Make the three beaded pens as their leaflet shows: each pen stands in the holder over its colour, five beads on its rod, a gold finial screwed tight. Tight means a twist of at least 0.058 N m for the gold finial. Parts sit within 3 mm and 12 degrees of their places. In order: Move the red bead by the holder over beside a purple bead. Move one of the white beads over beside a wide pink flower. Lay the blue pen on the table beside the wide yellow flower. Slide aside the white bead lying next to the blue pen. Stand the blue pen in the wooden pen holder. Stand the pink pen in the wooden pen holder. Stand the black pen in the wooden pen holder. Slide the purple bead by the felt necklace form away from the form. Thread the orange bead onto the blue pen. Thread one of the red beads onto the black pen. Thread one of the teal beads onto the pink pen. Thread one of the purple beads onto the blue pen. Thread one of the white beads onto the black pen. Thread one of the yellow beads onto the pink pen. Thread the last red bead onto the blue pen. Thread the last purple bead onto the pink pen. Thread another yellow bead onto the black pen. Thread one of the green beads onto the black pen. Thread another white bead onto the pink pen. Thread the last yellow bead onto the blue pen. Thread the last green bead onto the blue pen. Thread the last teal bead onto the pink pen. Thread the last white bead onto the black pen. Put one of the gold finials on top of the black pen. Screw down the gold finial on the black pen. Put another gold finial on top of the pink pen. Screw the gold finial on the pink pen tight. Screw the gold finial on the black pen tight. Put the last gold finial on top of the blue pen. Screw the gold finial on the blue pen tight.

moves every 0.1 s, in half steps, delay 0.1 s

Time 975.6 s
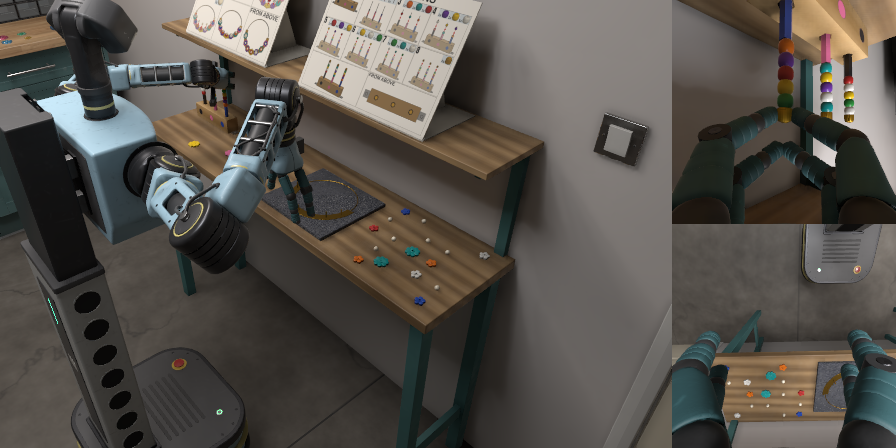C536 R472659492500600500434500575111t519434631i519566631m481566631r481434631e450631424 L405684709513547587401500514009t518513630i519488631m481493628r481505628e324655638

L492500497500588500500
L492500497500590500500
L494500499500584498500
L496498502500574498500
L496496504500568496500
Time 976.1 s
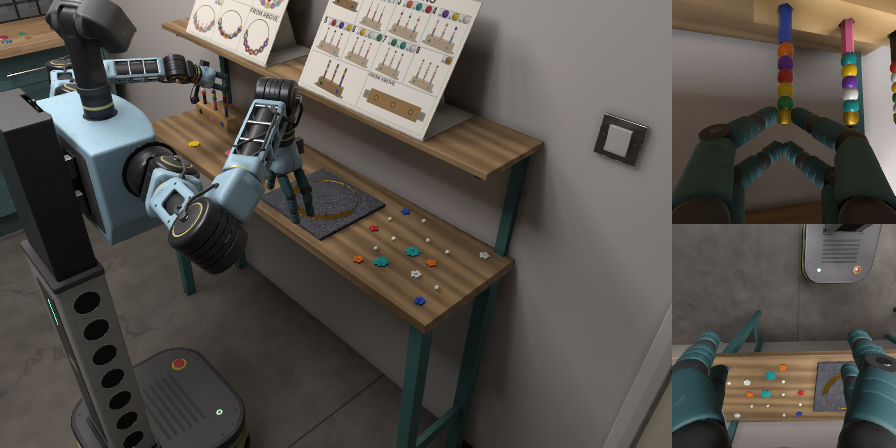C536 R472659492500600500434500575111t519434631i519566631m481566631r481434631e451631424 L405685708557549566424500566008t518512631i519488631m481493628r481505628e309650632

L493494505500562496500
L495494506502560496500
L497494506502564496500
L502494504502574496500
L504492502500578496500
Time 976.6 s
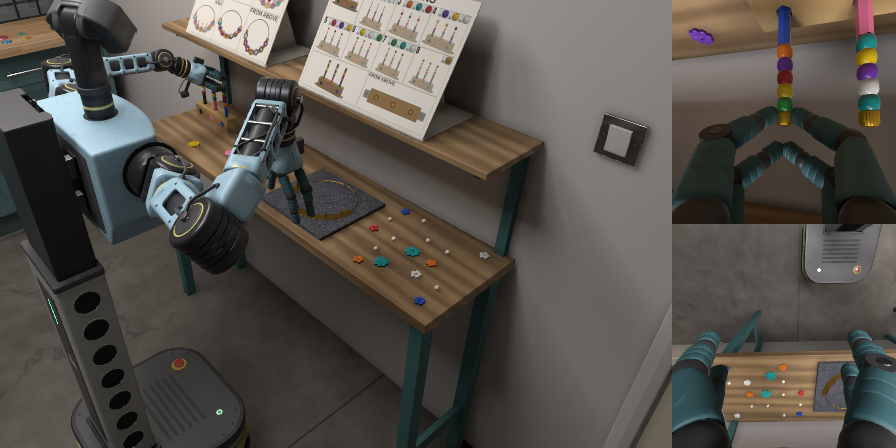C536 R472659492500600500434500575111t519434631i519566631m481566631r481434631e451631424 L405685709580549535460500592008t518512631i519488631m481493628r481505628e312652633

L504492498501558494500
Lt500495498i500509496m500504498r500496498
L501494494502512496500t500499500i500502500m500501500r500499500
Lt500502500i500498500m500498500r500502500
Lt500504500i500497500m500496500r500504500
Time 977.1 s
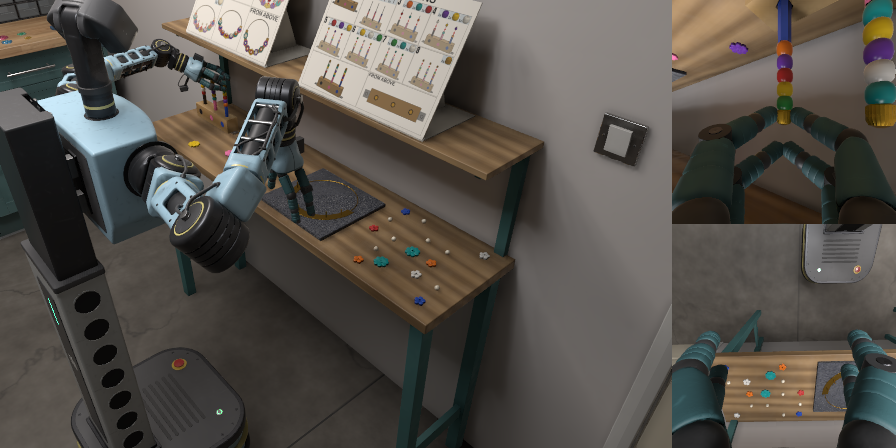C536 R472659492500600500434500575111t519434631i519566631m481566631r481434631e450631424 L406684708588547509490501599010t518513631i519487632m481493629r481506629e320655636

Lt500507499i500493499m500493500r500508500
L500498500t500507500i500493500m500491502r500511502
Li500495500m500491502r500510502
Lt500502501r500507502
Lm500496501r500504501
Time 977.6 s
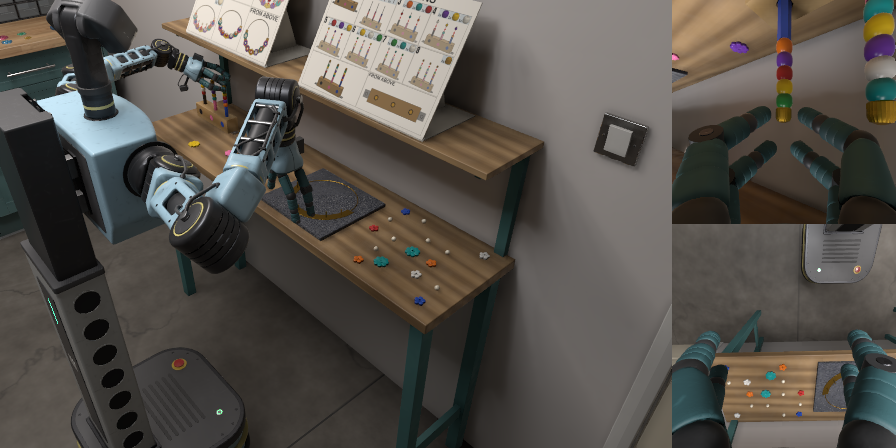C536 R472659492500600500434500575111t519434631i519566631m481566631r481434631e450631424 L406684708588547509490500599025t518520631i519480631m481484630r481516630e320655637

Lr500503501
hold
Lm500499500
hold
Lm500499500
hold
L498500498500476502500
L494502495500444502500
L493502491500422502500
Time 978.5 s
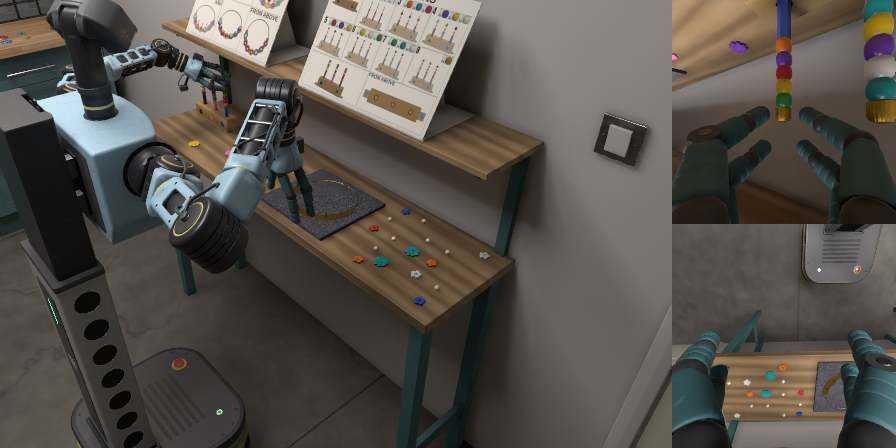C536 R472659492500600500434500575111t519434631i519566631m481566631r481434631e450631424 L406684709587548515483500599026t518521631i519479631m481479631r481520631e316654635

L493496485500422498500
L499492486502432496500
L507492489501440494500
L509496491500436496500
L507496495502422498500
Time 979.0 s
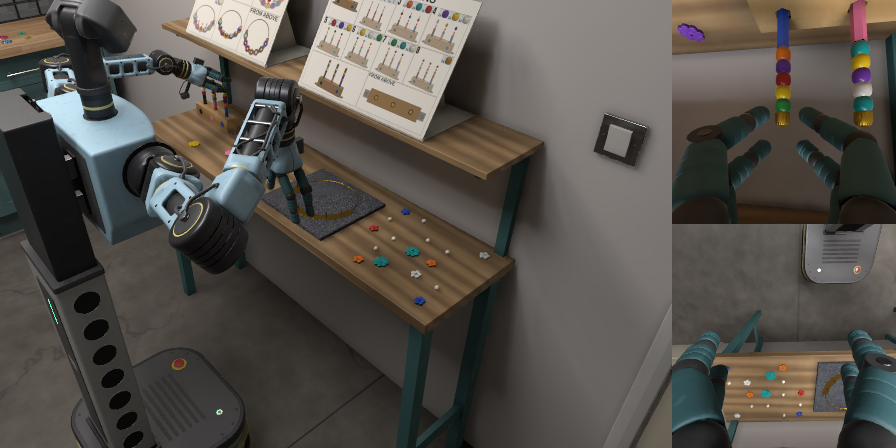C536 R472659492500600500434500575111t519434631i519566631m481566631r481434631e451631424 L405685708570549552441500580026t518521631i519479631m481479631r481521631e307650631

L504492500504406498500e557514528
L503488506506390497500e596520540
L505484507506390497500t500494500i500506500m500504500r500494500e621534540
L502488504506420497500e598534528
L500492498504454498500t500494500m500504501r500494500
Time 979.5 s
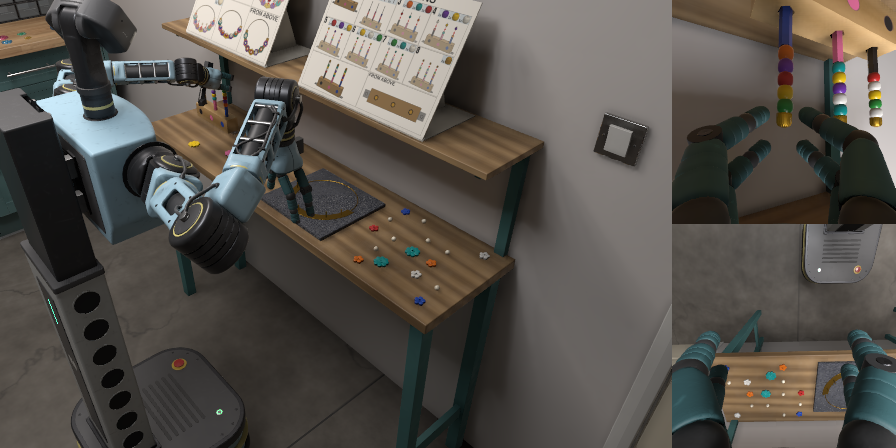C536 R472659492500600500434500575111t519434631i519566631m481566631r481434631e451631424 L405685709527548583405500530024t518520631i519480631m481480631r481520631e319653636

L494498497t500494500i500506500m500504501r500494500
Lt500494500i500506500m500505500r500494500
Lm500506500
L498500500500506502500t500497498i500504498m500504498r500497498
L496502500500532502500t500494497i500509496m500507497r500494497
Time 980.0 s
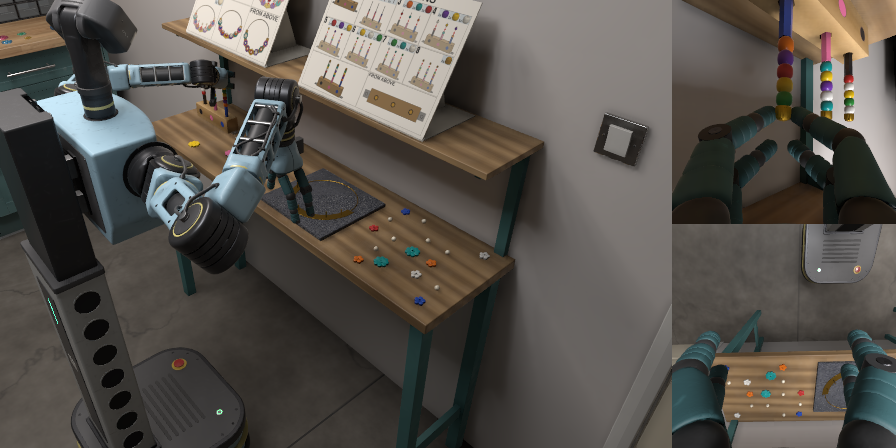C536 R472659492500600500434500575111t519434631i519566631m481566631r481434631e450631424 L405684709510547588401501511010t518512632i519486632m481487631r481511631e326656638

L494502497498562500500t500493497i500511495m500508496r500492496
L492502497498584500500t500493497i500513495m500508497r500492497
L492500497498592500500t501492497i500513494m500507497r500493497
L494500497500586500500t501491497i500514494m500507497r500493497
L494498499500576498500
